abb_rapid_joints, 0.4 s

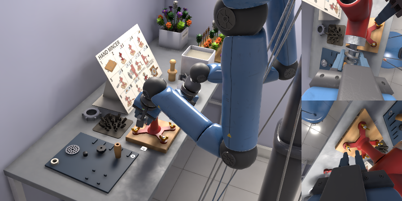R joints -29 -27 120 -6 -72 -111, 328 -102 95, 37 10 -92, 58 75 31, 23. L joints -21 -16 122 13 -78 -73, 395 44 160, 35 -37 -86, -93 0 -37, 42. Torso joints 845. Base. Camera -40 945 901, 34 -76 -55, -91 -42 1
T_ROB_R: MoveAbsJ [-29.0,-26.6,120.3,-5.6,-72.0,-110.7], vmax, fine, tool0;
T_ROB_R: g_MoveTo 22.9;
T_ROB_L: MoveAbsJ [-20.6,-15.7,121.8,13.4,-78.4,-73.1], vmax, fine, tool0;
T_ROB_L: g_MoveTo 42.3;
Set_torso [844.5];
Set_base [0.0,0.0,0.0];

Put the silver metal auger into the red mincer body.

T_ROB_R: MoveAbsJ [-29.0,-26.7,120.3,-5.6,-72.0,-110.6], vmax, fine, tool0;
T_ROB_L: MoveAbsJ [-23.6,-14.9,121.4,12.3,-77.9,-70.1], vmax, fine, tool0;
T_ROB_L: g_MoveTo 32.4;
Set_base [0.1,0.1,0.0];
